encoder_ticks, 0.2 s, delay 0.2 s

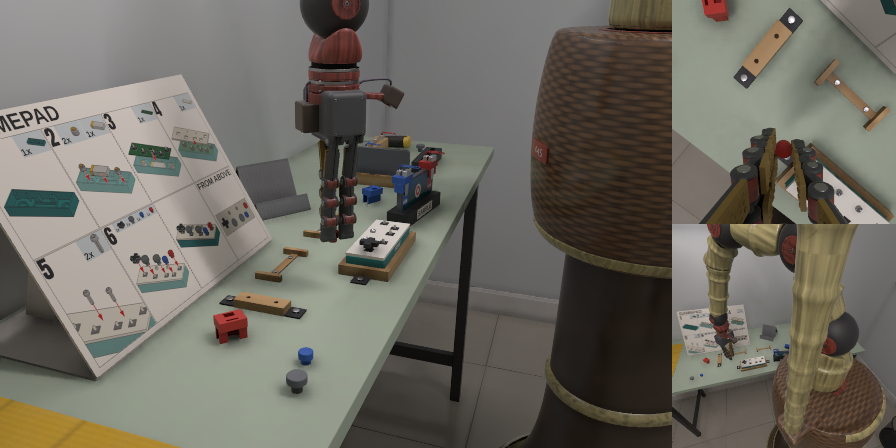R joints -18 30 43 85 1 21 -3, 545 170 97, 1 1 -100, 34 -94 -1, 14. Torso joints 395. Base. Camera 586 939 382, -6 -94 -35, -100 6 0
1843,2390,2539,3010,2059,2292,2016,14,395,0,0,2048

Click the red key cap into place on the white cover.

1950,2313,2591,3117,2050,2216,1915,0,395,0,0,2048
